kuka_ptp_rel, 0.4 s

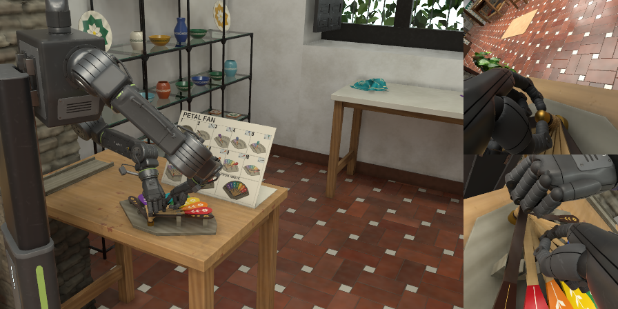R joints 37 42 -77 88 93 -61 -93, 343 -136 885, -1 1 -100, -56 83 1, 0, tips 27 66 79, 24 92 102, 4 34 54, -8 31 49, -19 32 45. L joints 22 14 -78 95 -136 54 147, 249 -110 890, 0 0 -100, 19 98 0, 3, tips 11 -27 91, 18 -48 92, 5 -38 62, -9 -35 55, -18 -33 49. Torso joints 930. Base. Camera -357 -1390 1639, 55 76 -36, 81 -58 2

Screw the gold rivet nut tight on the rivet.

R: SET_index({index_x 0.4, index_y -1.0, index_z 0.6})
L: GRIP(3.1)
L: SET_thumb({thumb_x -5.3, thumb_y 9.0, thumb_z 3.8})
L: SET_index({index_x 6.2, index_y -7.8, index_z 3.2})
